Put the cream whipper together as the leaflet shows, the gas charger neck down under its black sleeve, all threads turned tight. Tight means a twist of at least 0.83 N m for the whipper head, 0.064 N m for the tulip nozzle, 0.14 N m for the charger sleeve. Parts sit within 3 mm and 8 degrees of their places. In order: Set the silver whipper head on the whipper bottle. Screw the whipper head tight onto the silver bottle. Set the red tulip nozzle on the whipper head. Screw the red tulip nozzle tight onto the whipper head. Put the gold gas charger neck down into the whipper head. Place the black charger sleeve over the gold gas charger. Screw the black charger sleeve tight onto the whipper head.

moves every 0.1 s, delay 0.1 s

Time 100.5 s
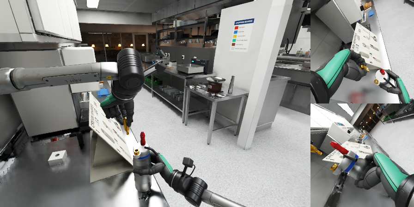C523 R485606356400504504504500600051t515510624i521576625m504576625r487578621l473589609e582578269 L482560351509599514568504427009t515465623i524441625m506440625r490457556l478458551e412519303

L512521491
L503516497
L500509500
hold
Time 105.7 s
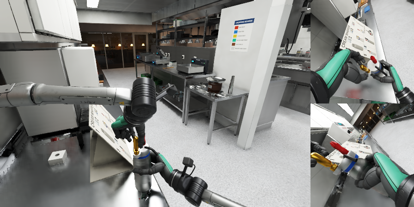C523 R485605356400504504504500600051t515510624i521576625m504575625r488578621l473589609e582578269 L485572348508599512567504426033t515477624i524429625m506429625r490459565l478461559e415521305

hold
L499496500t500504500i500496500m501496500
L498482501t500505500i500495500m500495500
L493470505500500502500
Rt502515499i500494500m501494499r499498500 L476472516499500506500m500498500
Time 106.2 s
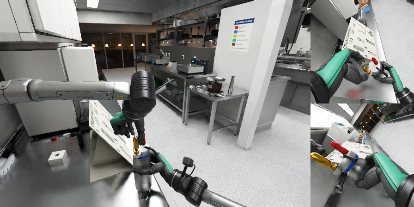C523 R485605356400504504504500600051t515510624i521576625m504575625r488578621l473589609e582578269 L484565349507599512567505426042t514481624i524424625m506424625r490459566l479461559e414519304

L460479527498500510500
L452484532498500512500
L451485533498500513500
L451486533498501513500e490498492
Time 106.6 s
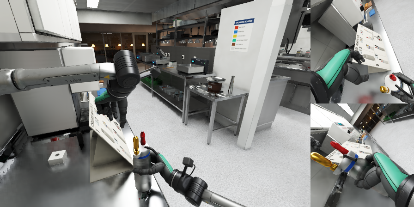C523 R485605356400504504504500600051t516510624i521576625m504575625r487578622l473589609e582578269 L464557361490599509566513426043t514482624i524424625m506424625r490459566l479461559e409519300

L452486532499501513500e492497493
L452486532499500513500e494499495
L451487533499500513500e497499497
L450490534500500512500
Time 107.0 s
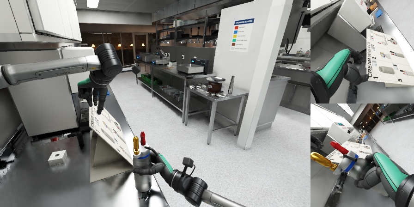C523 R485605356400504504504500600051t516510624i521576625m504575625r487578622l473589609e582578269 L442550375471596505562523425043t514482624i524424625m506424625r490459566l479461559e406518298

Rt500515499r500497499 L451493534501500510500
L452503534503500505500
L453515534506501500500
L457529532509500493500
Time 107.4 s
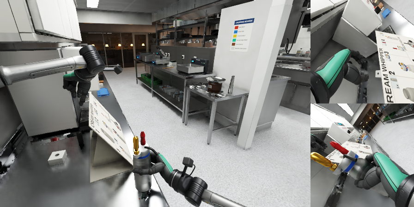C523 R485605356400504504504500600051t515510624i521576625m504575625r487578621l473589609e582578269 L420551390464593508560530426043t514482624i524424625m506424625r490459566l479461559e403521297

L463539529511500487500
L467546526512500483500
L470549524513500481500
L471550523513500480500
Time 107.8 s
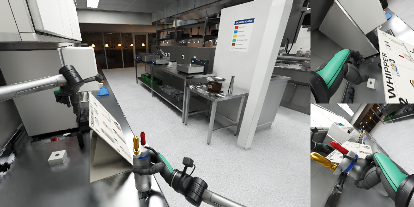C523 R485605356400504504504500600051t515510624i521576625m504575625r487578621l473589609e582578269 L406570402486596523567526430043t514482624i524424625m506424625r490459566l479461559e397531294

L471550523513500480500
L471550524514500481500
L472550524514500481500e503515506
L474549523512500482500
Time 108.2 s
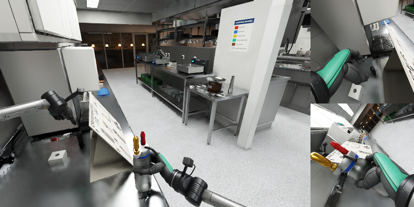C523 R485606356400504504504500600051t515510624i521576625m504575625r487578621l473589609e582578269 L394592413513591539573519434043t515482624i524424625m506424625r490459566l479461559e395539294

L478544521511500484500
L489535515508499490500
L499524510504499496500
L503512506
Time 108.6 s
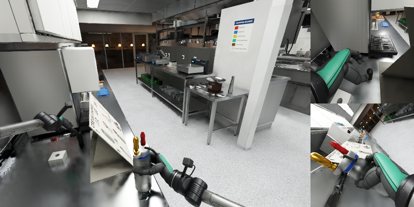C523 R485606356400504504504500600051t515510624i521576625m505575625r487578621l473589609e582578269 L389608420526584548575514435043t515482624i524424625m506424625r490459566l479461559e402547300

L502504502
hold
hold
hold
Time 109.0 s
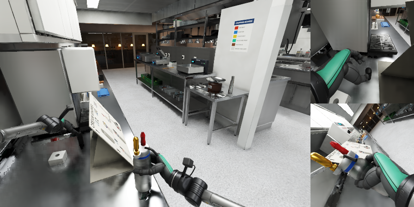C523 R485606356400504504504500600051t515510624i521576625m505575625r487578621l473589609e582578269 L389609421526583549575514436043t515482624i524424625m506424625r490459566l479461559e403547300

hold
hold
L501500500
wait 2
L501501501
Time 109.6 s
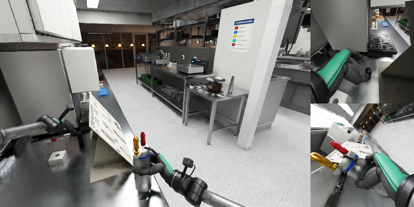C523 R485606356400504504504500600051t515510624i521576625m505575625r487578621l473589609e582578269 L390609421526583549575514436043t515482624i524424625m506424625r490459566l479461559e403547300

L504509504500501500500
L506518507500501501500
L505520507
L504516506
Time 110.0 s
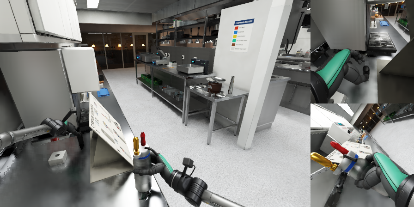C523 R485606356400504504504500600051t515510624i521576625m505575625r487578621l473589609e582578269 L392615423526584548574514435043t515482624i524424625m506424625r490459566l479461559e406550303

L502508504
L501503501
L500500500
hold
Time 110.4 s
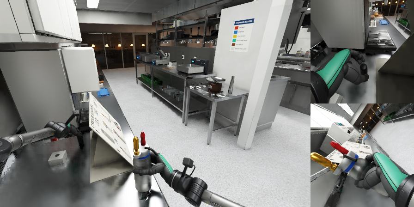C523 R485606356400504504504500600051t515510624i521576625m505575625r487578621l473589609e582578269 L393618424526584548574514435043t515482624i524424625m506424625r490459566l479461559e411554305

hold
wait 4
L499499500
hold
hold
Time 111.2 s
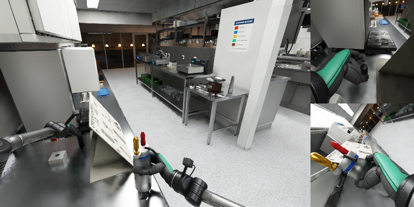C523 R485606356400504504504500600051t515510624i521576625m505575625r487578621l473589609e582578269 L392618424526584548574514435043t515482624i524424625m506424625r490459566l479461559e411554305

hold
L500501499t500494500i500505500m500505500
Lt500489500i500511500m500511500
Lt500488500i500511500m500511500
L500500500t500489500i499511500m500511500
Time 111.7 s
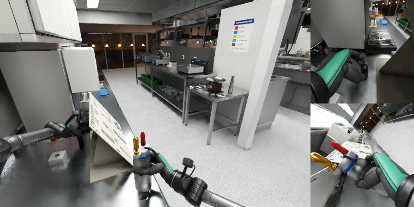C523 R485606356400504504504500600051t515510624i521576625m505575625r487578621l473589609e582578269 L392618424526584548575514435025t515473624i524433625m506433625r490459566l479461559e411554305

Lt501497500i499501500m500501500
Lt501493498i499502499m500502499r500500498l500500498
Lt502487496i499505498m500503498r500500497
L500497500m500505498l501500497
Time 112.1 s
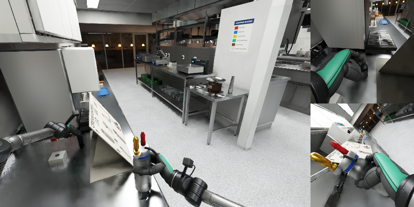C523 R485606356400504504504500600051t515510624i521576625m505575625r487578621l473589609e581578269 L392618424526584548575514435021t515470624i524433625m506435625r490459564l479461558e411554305

L501483499500499500500t501486496i499509498m500508497r500500497
L501466496501496500500r500500497l501499497
L502452492501490500500t501486496i499510498
L503444488501484500500t501485495r500500497l500500498
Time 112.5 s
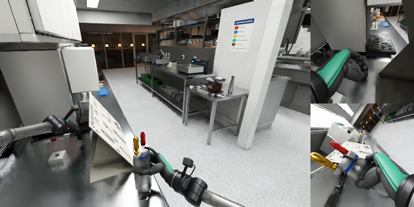C523 R485606356400504504504500600051t515510624i521576625m505575625r487578621l473589609e582578269 L392605422522583551579515441020t515470624i524435625m507436625r490460561l479460555e404545301

Rt500515499m499493498r501498500 L504439487502481500500l500500498
L505439486503481500500r500499497l500500498
L510442484502483502500
L517445481500484503500
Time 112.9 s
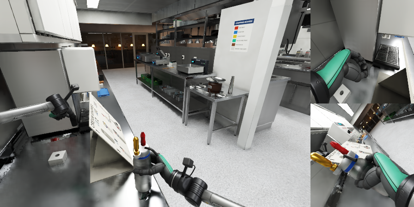C523 R485606356400504504504500600051t515510624i521576625m504575625r488578621l473589609e582578269 L393581417508580559591518463019t514470624i524435625m507436625r490459558l479460553e398538296

L526449476499486505500i498508497r499499498l500499499e502480498
L533455472498489507500e503482499
L539461469497492508500e505486502
L543466468497494509500e508485504
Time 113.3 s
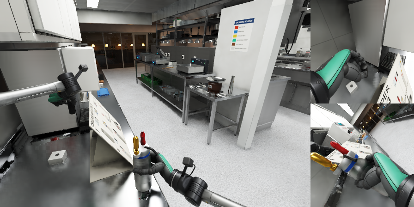C523 R485605356400504504504500600051t515510624i521576625m503575625r488578621l473589609e582578269 L406557404487580559595528483019t514470624i524435625m507436625r490458556l479459552e398529295

L546470468497496508500i499508498r500499499l500499499
L549473468496499507500
L551476470495502504500
L552481471495505501500
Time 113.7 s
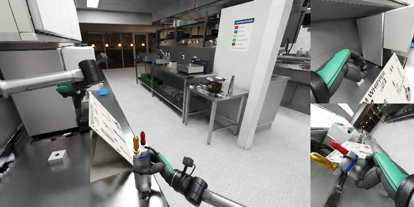C523 R485605356400504504504500600051t515510624i521576625m503575625r488578621l473589609e582577269 L423546392478580556592536485019t514470624i524435625m507436625r490457556l478458551e401524296

L554485473496508499500
L556488474496510497500
L557490475496512495500
L557492475496513495500e514487505
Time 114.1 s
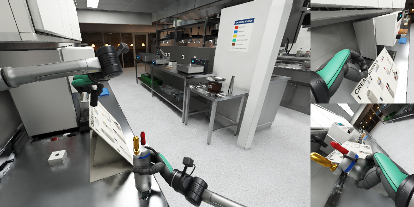C523 R485605356400504504504500600051t515510624i521576625m503575625r488578621l473589609e582577269 L450539379489583555590532471019t514470624i524435625m507436625r490457556l478458551e407518299

L555495471496512494500e515487505
L552500466497510493500e515482501
L546508460498507493500e513476496
L540514455499504493500e513471492
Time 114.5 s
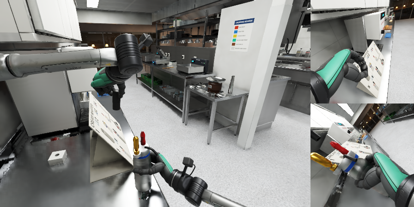C523 R485605356400504504504500600051t515510624i521576625m503575625r488578621l473589609e582577269 L473539364504584554587523457019t514470624i524435625m507436625r490457556l478458551e413510299

L533518455499502492500e514471490
L525522459499500493500e513479493
L515522473e509492499
L507520488498500498500e505501503
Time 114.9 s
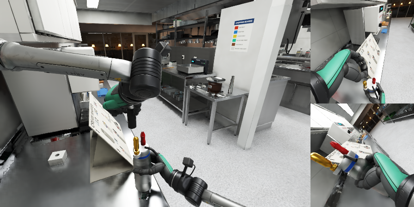C523 R485605356400504504504500600051t515510624i521576625m503575625r488578621l473589609e581577270 L484546349512583555588516456019t514470624i524435625m507436625r490457556l478458551e417502297

L502514497t502487497i499507498m499506498
L501506499t502490498i499505499m499505499
L500502499
hold
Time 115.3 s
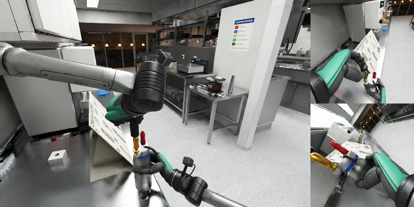C523 R485605356400504504504500600051t515510624i521576625m503575625r488578621l473589609e582577269 L485551347514583554589514456020t515471624i524435625m506436625r490457556l478458551e419502297

L500500500
hold
hold
L500506500
L500512500499500500500
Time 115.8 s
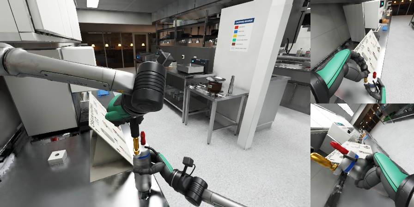C523 R485605356400504504504500600051t515510624i521576625m503575625r488578621l473589609e582577269 L485552347514584553588514455020t515471624i524435625m506436625r490457556l478458551e419503298

L500517501
L500520501
L500521500
L500519499
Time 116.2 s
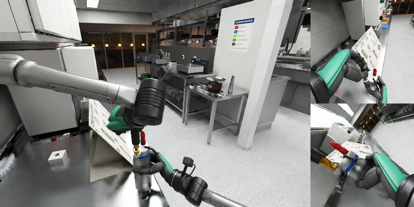C523 R485605356400504504504500600051t515510624i521576625m503575625r488578621l473589609e582577269 L485561347514584553588514455020t515471624i524435625m506436625r490457556l478458551e420505300

L499512499
L499505500
hold
Lt500489497
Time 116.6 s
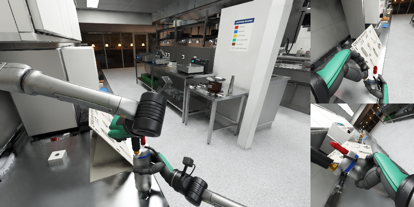C523 R485605356400504504504500600051t515510624i521576625m503575625r488578621l473589609e582577269 L485564347514584553588514455020t515471624i524435625m506436625r490457556l478458551e420506301

L500500500
hold
hold
hold
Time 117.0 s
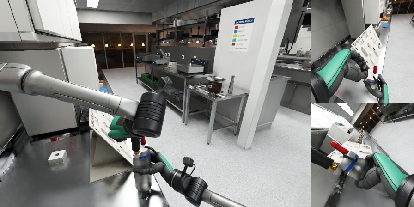C523 R485605356400504504504500600051t515510624i521576625m503575625r488578621l473589609e582577269 L485564347514584553588514455020t514470624i524435625m506436625r490457556l478458551e420507301

L500500500
L501501500499500501500
L501502500
L500502500
L500502500
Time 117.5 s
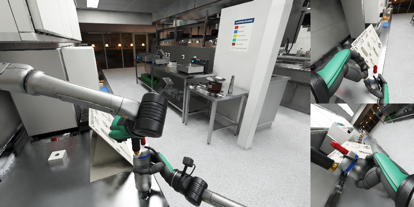C523 R485605356400504504504500600051t515510624i521576625m503575625r488578621l473589609e582577269 L485565347513585552588514455020t514470624i524435625m506436625r490457556l478458551e421507301

L500502500
L500503500
L500503500
L500500500i499506498m500505498
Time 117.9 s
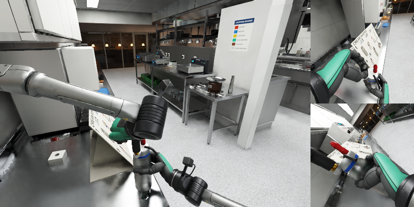C523 R485605356400504504504500600051t515510624i521576625m503575625r488578621l473589609e582577269 L485566347513584552588514455020t514470624i524435625m506436625r490457556l478458551e421507302

Lt501488496i499507498
hold
hold
Lt501488497
hold
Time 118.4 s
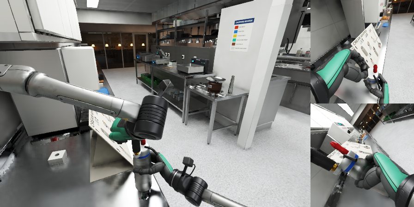C523 R485605356400504504504500600051t515510624i521576625m503575625r488578621l473589609e582577269 L485566347513585552588514455020t514471624i524435625m506436625r490457556l478458551e421507302

Lt501490498i499505499
L499499500500504500500
L498500500500510500500
L497500501500519499500
L497500501500527499500
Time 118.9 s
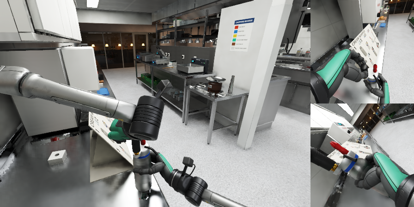C523 R485605356400504504504500600051t515510624i521576625m503575625r488578621l473589609e582577269 L485566347516585551585514449020t515471624i524435625m506436625r490457556l478458551e418508300

Rm501494498r499498500 L498500500500525499500t500489497
L499500500501519499500t500488496i499506498
L500500501501511500500t500489497
hold
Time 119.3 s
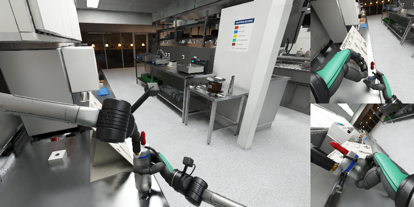C523 R485605356400504504504500600051t515510624i521575625m504575625r487578622l473589609e582577269 L485566347534584542561514422020t514471624i524435625m506436625r490457556l478458551e401516292

hold
hold
hold
hold
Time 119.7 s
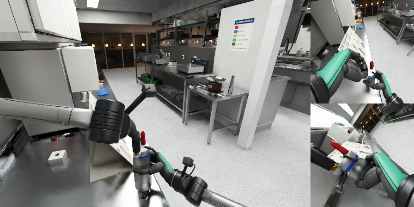C523 R485605356400504504504500600051t515510624i521576625m504575625r487578622l473589609e582577269 L485566347534584541560514421020t514471624i524435625m506436625r490457556l478458551e401516292

L500500500498497500500t500493498i500504499m500503499
L501499500495491500500t500498500i500501500m500501500
L502499501490480500500t500501500i500499500m500499500
L502498502485469500500t501501500i500498500m500499500
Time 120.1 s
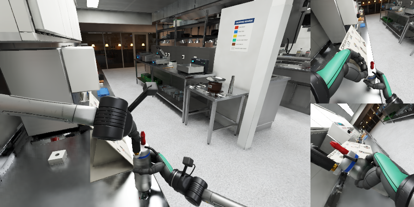C523 R485605356400504504504500600051t515510624i521576625m504575624r487578622l473589609e582577269 L485566347530586540568510427021t514472624i524435625m506435625r490457556l478458551e407512296

L503498501482464497500t501502500i500497500m500498500
L503498502482463495500t501502500i500497500m500497500
L501498502483463492500t501505500i500495500m500494500r500501502l500501501
L499498502485463490500i500497500r500502506l501503503e520496507
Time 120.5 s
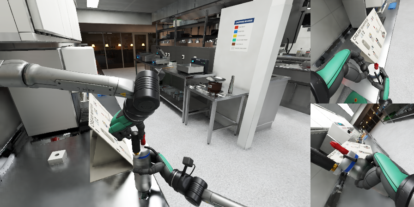C523 R485605356400504504504500600051t515510624i521576625m504575624r487578622l473589609e582577269 L485566348518593531594494465026t514474624i524432625m506434625r490457556l478458551e419509302

L499499501487463488500r500501504l500501504e513494502
L499498501489463486500t500502500i500499500r500501503l500501503
L499499500491463484500r500501505l501501506
L498500500493463484500
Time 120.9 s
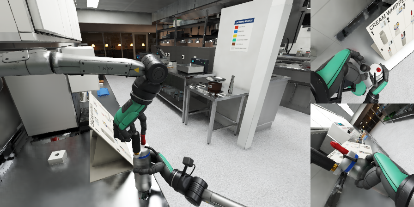C523 R485605356400504504504500600051t515510624i521576625m504575624r487578622l473589609e582577269 L485565348522595522591472530034t515478624i524429625m506429625r490459561l478460555e424509304

L499500499496463488500r500500504l501500504e492504499
L500500499499462493500
L502499498500461498500r500500501
L503499498499461500500
